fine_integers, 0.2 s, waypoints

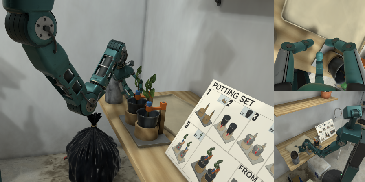R 570 73 968, 37 -34 -86, -33 -92 22, 33, tips 0 -25 152, 22 13 152, -22 13 152. Base. Camera -228 -717 1367, 68 66 -32, 71 -70 7
57050,7303,96757,27472,-3980,6161,3340,0,-2488,15206,2175,1255,15211,-2166,1251,15215,0,0,0

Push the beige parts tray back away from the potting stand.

57573,6851,94949,27162,-3606,6203,3316,0,-2412,15237,2144,1238,15195,-2135,1233,15200,-1,0,-3
